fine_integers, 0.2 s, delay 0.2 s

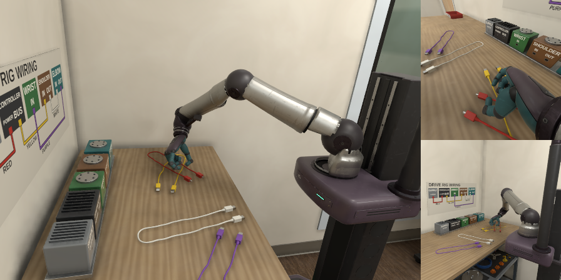R 492 -286 863, -31 45 -84, 82 57 0, 17, tips 17 24 107, 17 70 107, 6 43 75, -10 40 66, -21 39 59. Base. Camera 651 678 1380, -24 -90 -37, -97 23 7
49210,-28587,86308,-12054,-23103,-3591,1720,1697,2423,10666,1711,6955,10742,597,4332,7475,-987,3996,6649,-2089,3930,5917,0,0,0

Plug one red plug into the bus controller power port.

48912,-27862,84345,-12052,-23100,-3590,1724,1720,2432,10631,1701,6919,10755,595,4378,7459,-998,4050,6636,-2121,3927,5899,-3,-9,0
